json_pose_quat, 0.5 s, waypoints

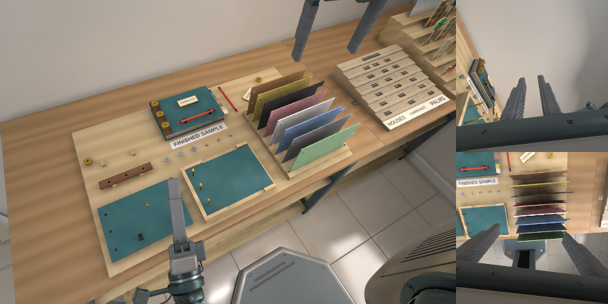R 515 -127 363, -1 0 -100, -23 -97 1, 128. L 441 281 197, 93 -27 27, -28 0 96, 25. Base. Camera 201 310 695, 45 -30 -84, -47 -88 6
{"right": {"position": [0.515, -0.127, 0.363], "rotation": [0.003, 0.993, -0.114, -0.003], "gripper": 0.128}, "left": {"position": [0.441, 0.281, 0.197], "rotation": [0.616, 0.498, 0.345, 0.504], "gripper": 0.025}, "base": [0.000, 0.000, 0.000]}

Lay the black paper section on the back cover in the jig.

{"right": {"position": [0.544, -0.112, 0.293], "rotation": [0.001, 0.902, -0.432, 0.001]}, "left": {"position": [0.332, 0.146, 0.156], "rotation": [0.682, 0.357, 0.183, 0.612], "gripper": 0.020}}
